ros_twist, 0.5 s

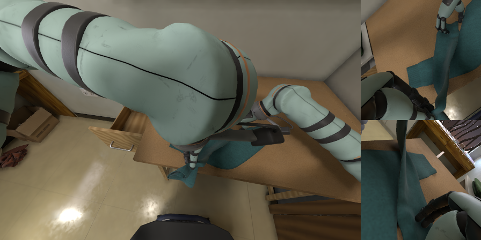R 509 -183 793, 0 0 -100, 11 99 0, 39, tips 12 13 105, 18 65 106, 3 65 105. L 332 -13 942, -43 -5 -90, -89 -12 44, 0, tips 12 -32 106, 20 -42 106, 3 -43 106. Base. Head 3 34. Camera 240 4 1207, 61 4 -79, 5 -100 -2

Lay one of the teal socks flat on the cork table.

right_twist: {linear: {x: 0.000, y: 0.000, z: 0.000}, angular: {x: 0.00, y: 0.00, z: 0.00}}
right_gripper: {position: 0.023}
right_thumb: {thumb_x: 0.001, thumb_y: 0.019, thumb_z: 0.000}
right_index: {index_x: 0.000, index_y: -0.017, index_z: 0.000}
right_middle: {middle_x: 0.000, middle_y: -0.017, middle_z: 0.000}
left_twist: {linear: {x: 0.000, y: 0.001, z: 0.000}, angular: {x: 0.00, y: 0.00, z: 0.00}}
left_gripper: {position: 0.000}
left_thumb: {thumb_x: 0.000, thumb_y: 0.000, thumb_z: 0.000}
left_index: {index_x: 0.000, index_y: 0.000, index_z: 0.000}
left_middle: {middle_x: 0.000, middle_y: 0.000, middle_z: 0.000}
cmd_vel: {linear: {x: 0.000, y: 0.000}, angular: {z: 0.000}}
head: {pan: 0.00, tilt: 0.00}
